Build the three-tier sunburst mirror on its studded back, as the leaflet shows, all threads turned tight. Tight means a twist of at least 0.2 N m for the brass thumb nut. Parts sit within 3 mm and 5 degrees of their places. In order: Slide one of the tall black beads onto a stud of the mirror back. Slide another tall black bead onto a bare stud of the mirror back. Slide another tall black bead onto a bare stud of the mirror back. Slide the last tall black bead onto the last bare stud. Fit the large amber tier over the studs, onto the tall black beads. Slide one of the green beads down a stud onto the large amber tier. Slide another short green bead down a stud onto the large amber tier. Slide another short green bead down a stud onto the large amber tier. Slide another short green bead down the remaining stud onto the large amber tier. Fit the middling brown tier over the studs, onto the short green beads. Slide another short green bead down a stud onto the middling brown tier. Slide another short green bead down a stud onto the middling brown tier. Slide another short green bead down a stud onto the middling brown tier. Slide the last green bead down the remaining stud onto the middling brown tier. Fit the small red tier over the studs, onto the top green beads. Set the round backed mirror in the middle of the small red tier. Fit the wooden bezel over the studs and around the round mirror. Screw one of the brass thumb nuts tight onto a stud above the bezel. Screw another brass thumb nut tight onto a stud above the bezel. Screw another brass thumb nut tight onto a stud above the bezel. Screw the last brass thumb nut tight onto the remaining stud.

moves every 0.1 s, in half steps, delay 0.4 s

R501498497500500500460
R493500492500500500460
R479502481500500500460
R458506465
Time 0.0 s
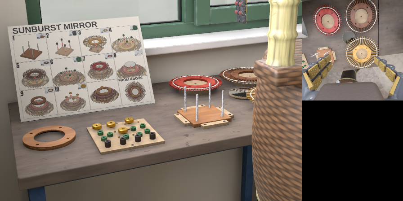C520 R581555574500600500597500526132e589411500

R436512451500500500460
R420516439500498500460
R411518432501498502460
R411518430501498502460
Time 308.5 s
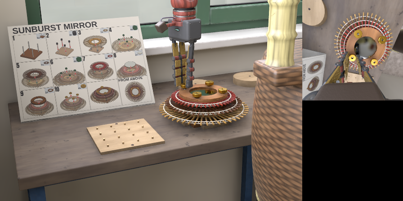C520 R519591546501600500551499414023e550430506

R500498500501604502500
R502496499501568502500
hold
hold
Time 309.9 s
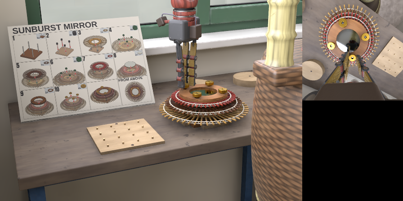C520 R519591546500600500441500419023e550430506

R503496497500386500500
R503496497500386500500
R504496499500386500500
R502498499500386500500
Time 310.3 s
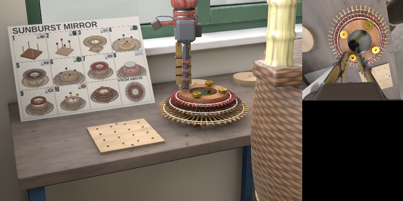C520 R519591546500600500516500401033e550430506

R502498499500386500500
R501496497500386500500
R503496497500386500500
R504496499500386500500
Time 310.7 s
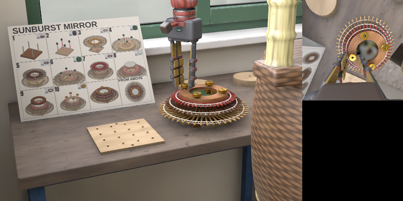C520 R519591546500600500583500445033e550430505

R502498499500386500500
R502498499500386500500
R502498499500386500500
R502496499500386500500
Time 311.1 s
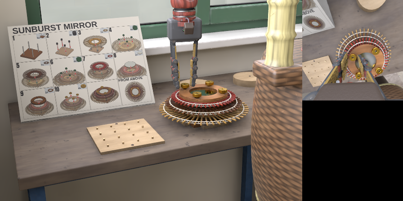C520 R519591546500600500597500523033e550430505

R502496499500386500500
R501496497500386500500
R503496497500386500500
R504496499500386500500
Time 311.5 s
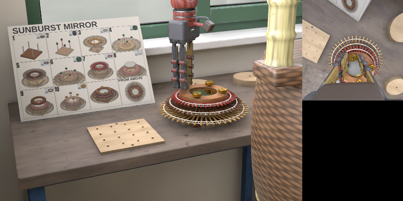C520 R519591546500600500558500581033e550430506

R502496499500386500500
R502496499501386502500
R501496497501386502500
R503498497500386500500
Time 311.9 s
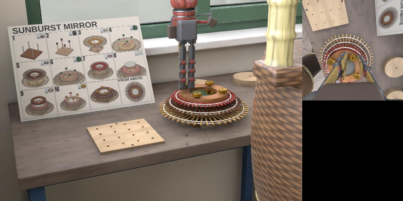C520 R519591546500600500481500598033e550430506

R502498499500386500500
R502498499500386500500
R502496499500394500500
R503496497500432500500
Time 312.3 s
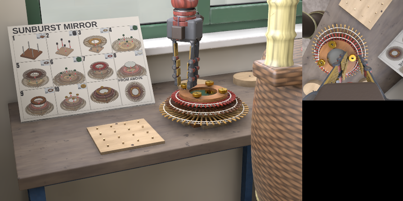C520 R519591546500600500410500544033e551430506

R503496497501472502500
hold
R502496499
R502496499500502500484
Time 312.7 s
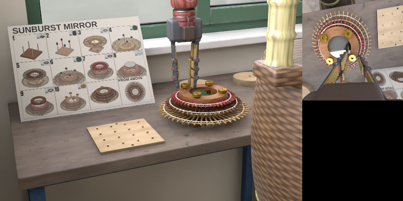C520 R519591546500600500405500469033e550430506

hold
R502498499500502500500
R502498499500504500500
R504496499500512500500
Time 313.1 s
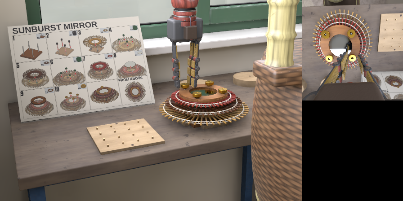C520 R519591546499600500407499464033e551430506

R503496497500548500500
R501496497500588500500
R501496497500610500500
R501496497500614500493
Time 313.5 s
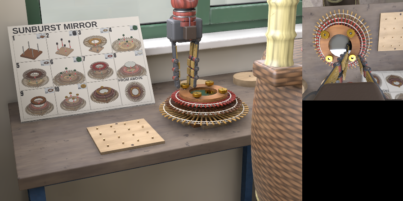C520 R519591546500600500406500467028e550430506

R501496497500614500504
R501496497500614500500
R501496497500614500500
R501496497500614500500
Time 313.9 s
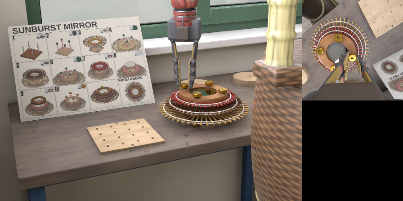C520 R519591546500600500404500527023e550430506

R501496497500616500500
R501496497501616502500
R501496497501614502500
R501496497499614503500
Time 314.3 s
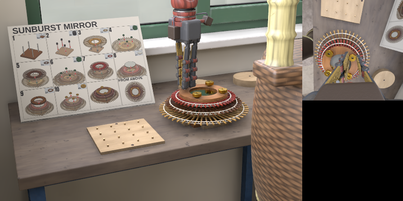C520 R519591547500600500454500589023e550430505

R501496497499614503500
R501496497499614503500
R499496498500614500500
R499496498500614500500
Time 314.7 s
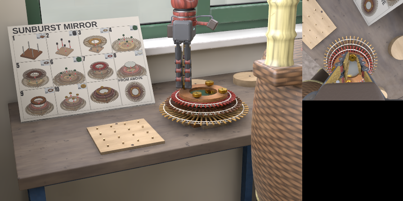C520 R519591547500600500534500594023e550430505

R499496498501614502500
R501496497499614503500
R499496498499614503500
R499496498501614502500
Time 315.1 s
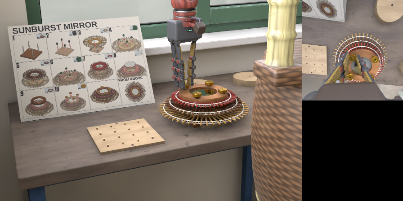C520 R519591546501600500592499540023e550430505

R499496498501614502500
R499496498501614502500
R500496500501614502500
R500496500501616502500
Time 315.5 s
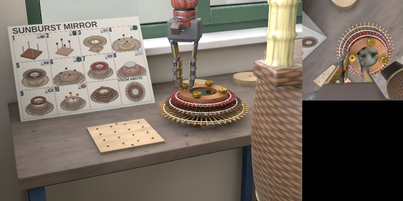C520 R519591546500600500595500470023e550430506

R500496500501616502500
R500496500500614500500
R500496500500614500500
R500496500501606502500
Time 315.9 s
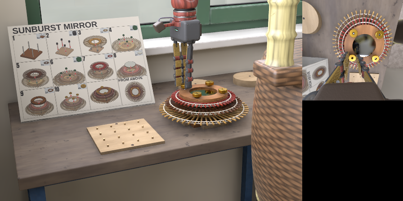C520 R519591546500600500534500406023e550430506

R502496499501568502500
R502496499500528500500
hold
hold
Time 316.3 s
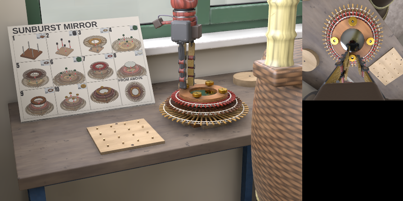C520 R519592546500600499455500411023e550430506

R502496499503498501510
R502496499503490501500
R502496499500452500500
R502496499500412500500
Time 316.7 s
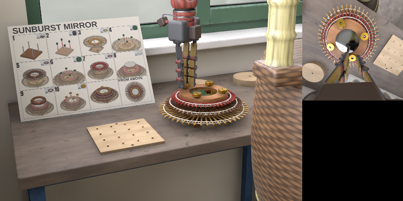C520 R519592546500600499437500422023e550430506

R501496497500390500500
R503496497500386500500
R503496497500386500500
R504496499500386500500
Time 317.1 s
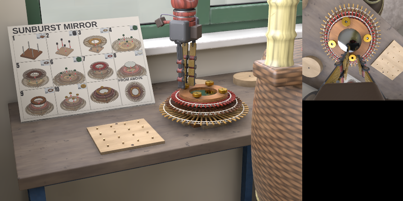C520 R519591546500600500456500410029e550430506

R502496499500386500500
R502498499500386500500
R501498497500386500500
R503498497500384500500
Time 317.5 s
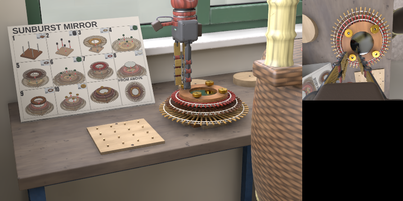C520 R519591546500600500535500406034e550430505

R504496499500384500500
R504496499500386500500
R502496499500386500500
R502496499500386500500
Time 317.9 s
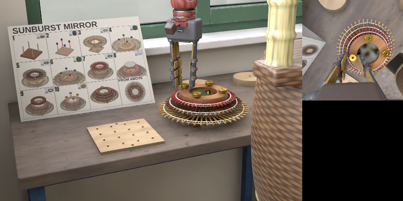C520 R519591546500600500592500462034e550430505

R502496499500386500500
R502496499500386500500
R501498497500386500500
R503498497500386500500
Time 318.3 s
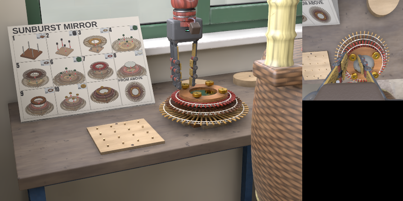C520 R519591546500600500591500542034e550430505

R503496497500386500500
R502496499500384500500
R502496499501384502500
R502498499501386502500
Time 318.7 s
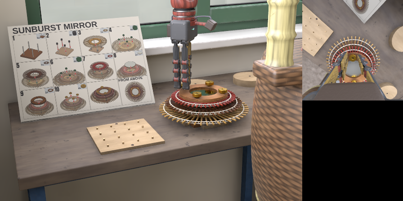C520 R519591546500600500532500595034e550430506

R504496499500386500500
R504496499502386499500
R501496497502386499500
R501498497500386500500
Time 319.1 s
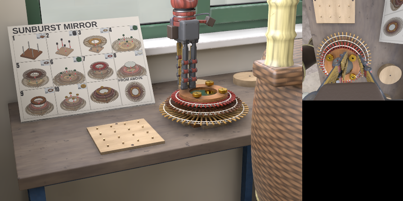C520 R519591546500600500452500588034e550430506

R501498497500386500500
R502496499500392500500
R504496499500430500500
hold
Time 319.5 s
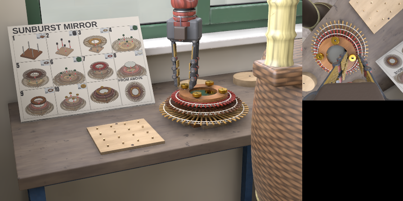C520 R519591546500600500406500535034e550430505

hold
hold
R501496497500502500483
hold
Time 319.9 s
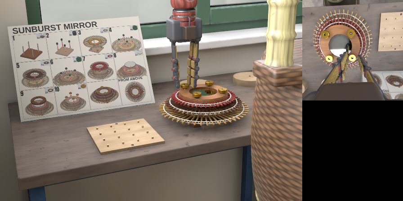C520 R519591546500600500407500464034e550430505

R502496499501504502500
R502496499501512502500
R504498499500548500500
R502498499500588500500
R502498499500610500500
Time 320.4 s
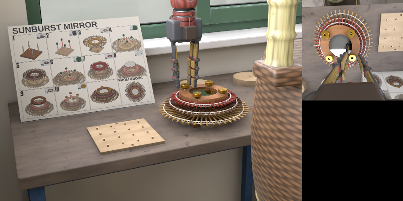C520 R519591546500600500406500465033e550430505

R502498499500614500500
R501498497500614500504
R501498497500614500500
R501498497500614500500
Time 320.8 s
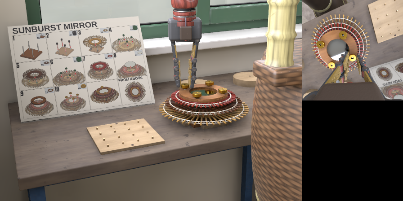C520 R519591546500600500400500507023e550430505

R501498497501614502500
R501498497501614502500
R501498497501614502500
R501498497498612501500
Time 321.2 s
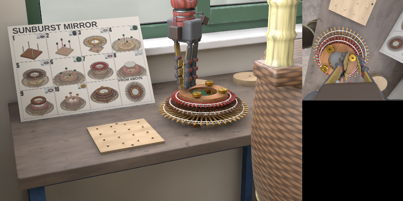C520 R519591546500600500437500578023e550430505

R501498497498612501500
R501496497499614503500
R501496497501614502500
R501496497501614502500
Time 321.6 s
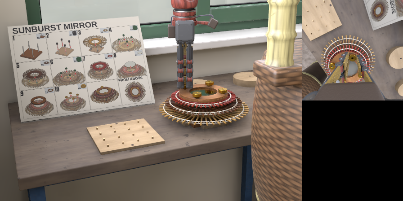C520 R519591547500600501513499599023e550430505

R501498497498614501500
R501496497499614503500
R499496496501614502500
R499496496501614502500
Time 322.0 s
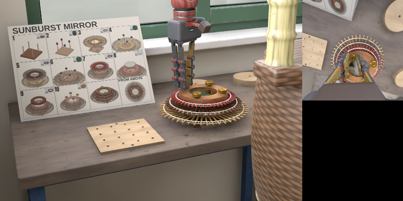C520 R519591547500600500581500559023e550430505

R499498498501614502500
R501498497499614503500
R499498498501614502500
R499496498501614502500
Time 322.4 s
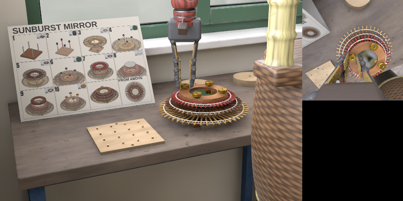C520 R519591546500600500598500481023e550430505

R499496498500614500500
R499498498501614502500
R499498498501612502500
R500496500501612502500
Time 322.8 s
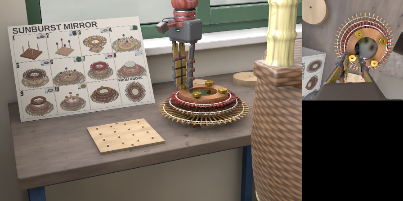C520 R519591546500600500554500416023e550430505

R500496500501606502500
R500496500501570502500
hold
R500496500500504500500
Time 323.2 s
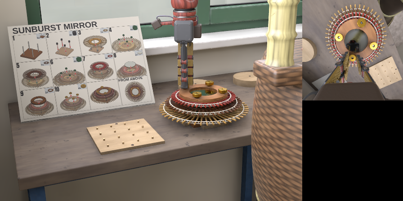C520 R519591546500600500476500403023e550430505

hold
hold
R502496499501498502510
R502496499501490502500
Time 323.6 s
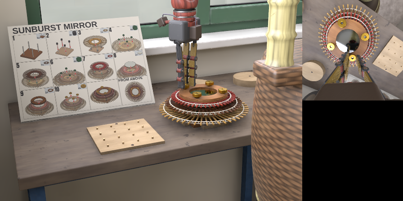C520 R519592546500600500439500421023e550430505

R500496500501452502500
R500496500500412500500
R500496500500390500500
R503498497500386500500
R503498497500386500500
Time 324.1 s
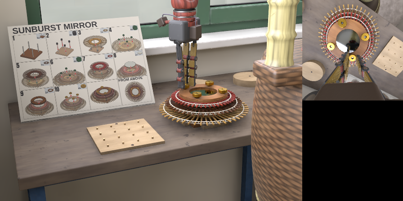C520 R519591546500600500441500419023e550430505

R504496499500386500500
R504496499500386500500
R504496499500386500500
R501498497500386500500
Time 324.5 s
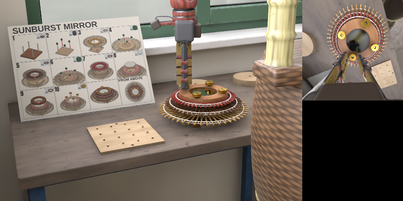C520 R519592546500600500507500400033e550430505

R502496499500386500500
R502496499500386500500
R504496499500386500500
R503498497500386500500
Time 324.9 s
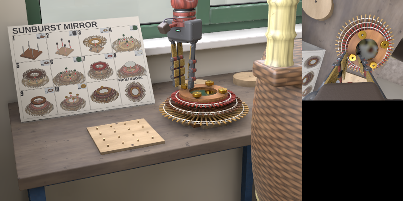C520 R519592546500600500578500437033e550430505

R501498497500386500500
R502496499500384500500
R502496499500384500500
R502496499500386500500
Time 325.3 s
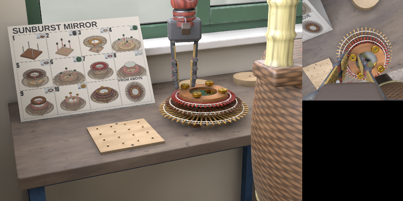C520 R519591546500600500600500503033e550430505

R501498497500386500500
R502496499500386500500
R504496499500386500500
R504496499500386500500
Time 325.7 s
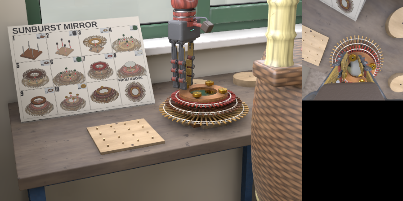C520 R519591546500600500557500582033e550430505

R503498497500386500500
R501498497500386500500
R502496499501386502500
R502496499501386502500
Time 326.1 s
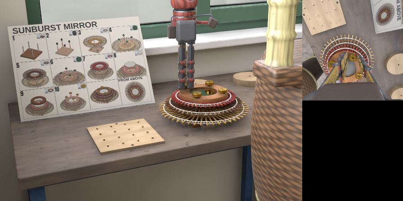C520 R519591546500600500479500598033e550430506

R504496499500386500500
R501496497502386499500
R501496497500394500500
R501496497500432500500
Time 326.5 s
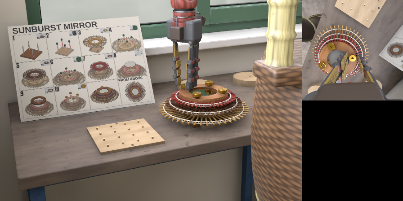C520 R519592546500600500414500552033e550430506

R502498499500472500500
hold
hold
R504496499501502502484
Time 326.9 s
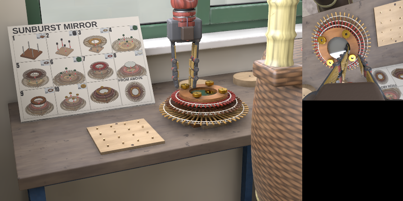C520 R519591546500600500403500475033e550430505

R504496499501504502500
R504496499500506500500
R502496499500512500500
R501496497500548500500
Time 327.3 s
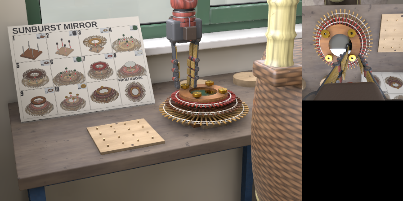C520 R519592546500600500407500463033e550430505

R501496497500588500500
R501496497500610500500
R502496499500614500500
R502496499500614500500
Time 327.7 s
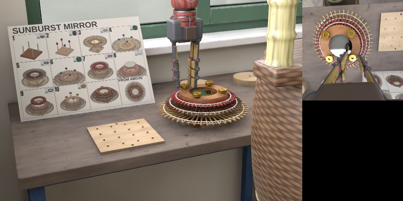C520 R519591546500600500405500467033e550430505

R502496499500614500493
R501498497500614500504
R501498497500614500500
R503496497500614500500
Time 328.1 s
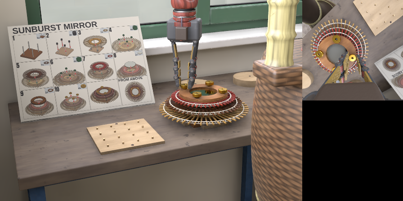C520 R519592546500600500407500536023e550430505

R501496497501614502500
R501496497501614502500
R501496497501614502500
R501498497498614501500
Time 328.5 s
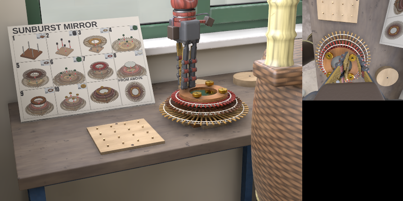C520 R519592547500600500463500593023e550430505

R501498497498614501500
R501496496501614502500
R501496496501614502500
R501496497501614502500
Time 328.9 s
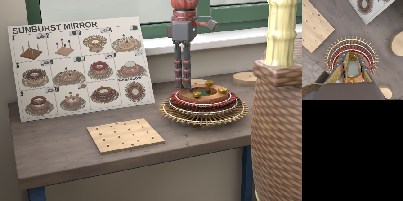C520 R519592547500600500542500591023e550430505

R501498497499614503500
R499498498499614503500
R499498498499614503500
R499496498501614502500
